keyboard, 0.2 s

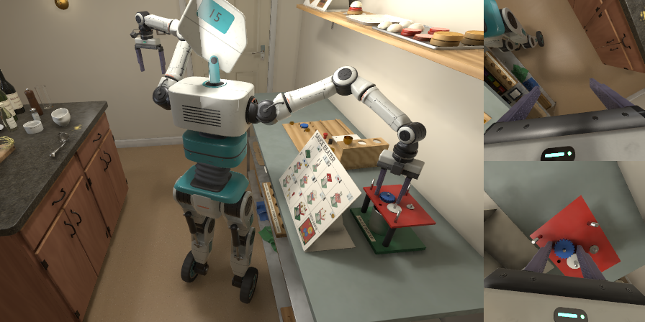R 530 682 772, 0 100 0, 77 0 -63, 63. L -495 451 1562, 0 100 0, -94 0 35, 128. Base. Camera 835, 0 56 83, 100 1 0

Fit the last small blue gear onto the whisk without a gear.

R> r4
